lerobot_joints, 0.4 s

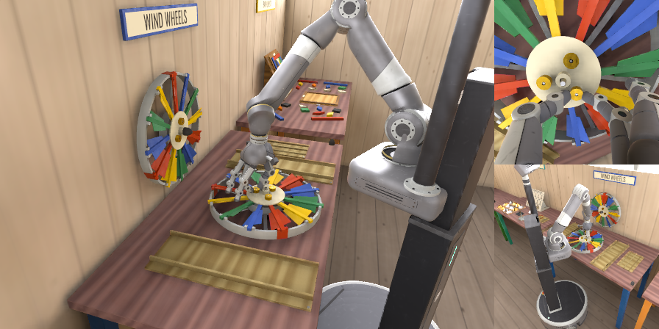R joints -3 35 37 119 -45 41 -24, 442 269 882, 1 2 -100, 22 98 3, 19, tips 0 -22 175, 30 95 176, 0 20 178, -30 94 177. Torso joints 770. Base. Camera -291 1059 1520, 63 -63 -46, -70 -71 2
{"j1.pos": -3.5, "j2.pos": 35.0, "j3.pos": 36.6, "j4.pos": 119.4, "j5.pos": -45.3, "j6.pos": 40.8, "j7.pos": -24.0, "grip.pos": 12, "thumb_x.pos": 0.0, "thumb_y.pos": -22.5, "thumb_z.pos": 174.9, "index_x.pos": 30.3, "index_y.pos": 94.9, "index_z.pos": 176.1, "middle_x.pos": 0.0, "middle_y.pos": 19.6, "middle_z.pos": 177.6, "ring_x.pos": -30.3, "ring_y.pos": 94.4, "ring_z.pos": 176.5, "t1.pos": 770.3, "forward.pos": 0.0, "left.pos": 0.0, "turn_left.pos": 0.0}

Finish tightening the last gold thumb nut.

{"j1.pos": -3.6, "j2.pos": 35.1, "j3.pos": 36.6, "j4.pos": 119.6, "j5.pos": -45.1, "j6.pos": 40.6, "j7.pos": -23.6, "grip.pos": 17, "thumb_x.pos": 0.0, "thumb_y.pos": -26.9, "thumb_z.pos": 174.9, "index_x.pos": 30.3, "index_y.pos": 94.8, "index_z.pos": 176.2, "middle_x.pos": 0.0, "middle_y.pos": 22.8, "middle_z.pos": 177.8, "ring_x.pos": -30.3, "ring_y.pos": 94.3, "ring_z.pos": 176.6, "t1.pos": 770.2, "forward.pos": 0.0, "left.pos": 0.0, "turn_left.pos": 0.0}
